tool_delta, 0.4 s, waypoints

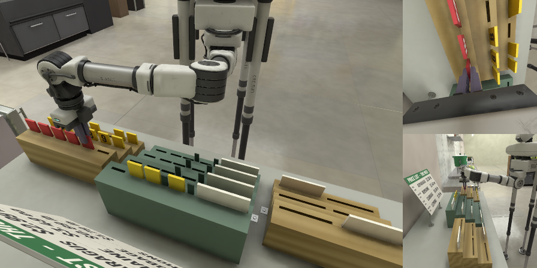R -344 470 541, 0 100 0, 35 0 94, 5. Base. Camera 623, 1 64 77, 100 -1 0

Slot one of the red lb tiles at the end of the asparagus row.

R493497442500500500495 B500500500
